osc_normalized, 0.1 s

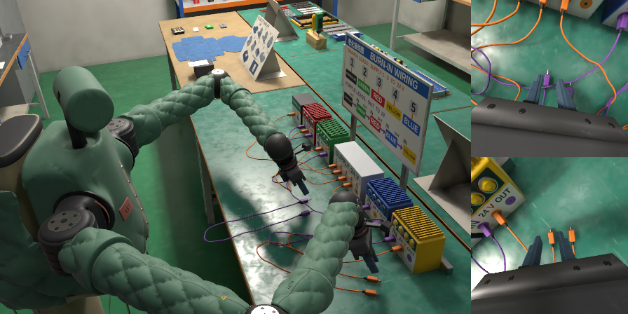R 844 -138 69, 41 -10 -91, -24 -97 0, 31. L 697 244 66, 41 10 -91, 23 -97 0, 28. Camera 518 -1076 1024, -3 85 -52, 100 -1 -7

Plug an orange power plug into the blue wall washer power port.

[-0.004, 0.001, -0.031, 0.006, -0.001, -0.010, 0.44, -0.037, -0.009, -0.038, -0.004, 0.001, 0.011, 0.53]
